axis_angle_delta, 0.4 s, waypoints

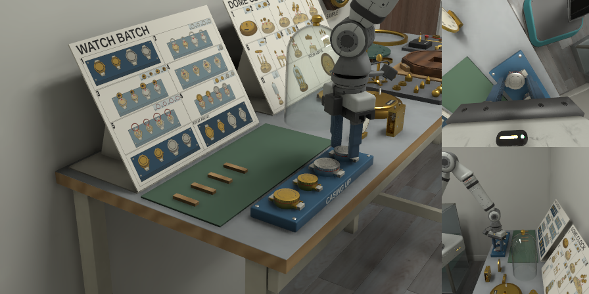R 435 186 47, -1 0 -100, -98 21 1, 48. Camera -326 1073 565, 73 -55 -41, -61 -80 -1

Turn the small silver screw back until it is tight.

position: 0.0 0.0 0.0; gripper: 0.8
